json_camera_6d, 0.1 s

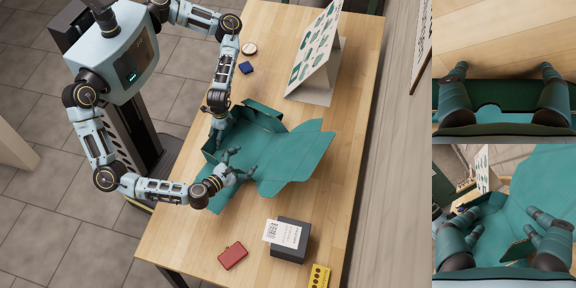R 100 55 1383, 71 -52 48, 64 76 -13, 70, tips 19 -43 129, 19 43 129, -19 43 129, -19 -43 129. L 31 -42 1581, 11 54 83, 55 -73 40, 112, tips 19 66 131, 19 -66 131, -19 -68 130, -19 68 130. Base. Camera 2119, -10 -54 -84
{"right": {"position": [0.100, 0.055, 1.383], "rotation": [0.292, -0.398, -0.870, 0.641, 0.756, -0.131], "gripper": 0.070, "thumb": [0.019, -0.043, 0.129], "index": [0.019, 0.043, 0.129], "middle": [-0.019, 0.043, 0.129], "ring": [-0.019, -0.043, 0.129]}, "left": {"position": [0.031, -0.042, 1.581], "rotation": [-0.827, -0.414, 0.380, 0.551, -0.732, 0.402], "gripper": 0.112, "thumb": [0.019, 0.066, 0.131], "index": [0.019, -0.066, 0.131], "middle": [-0.019, -0.068, 0.130], "ring": [-0.019, 0.068, 0.130]}, "base": [0.000, 0.000, 0.000]}

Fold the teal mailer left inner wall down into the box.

{"right": {"position": [0.075, 0.046, 1.397], "rotation": [0.263, -0.476, -0.839, 0.731, 0.666, -0.148], "gripper": 0.070, "thumb": [0.019, -0.043, 0.129], "index": [0.019, 0.043, 0.129], "middle": [-0.019, 0.043, 0.129], "ring": [-0.019, -0.043, 0.129]}, "left": {"position": [0.031, -0.039, 1.587], "rotation": [-0.830, -0.423, 0.364, 0.550, -0.731, 0.405], "gripper": 0.112, "thumb": [0.019, 0.066, 0.131], "index": [0.019, -0.066, 0.131], "middle": [-0.019, -0.062, 0.132], "ring": [-0.019, 0.059, 0.133]}, "base": [0.000, 0.000, 0.000]}
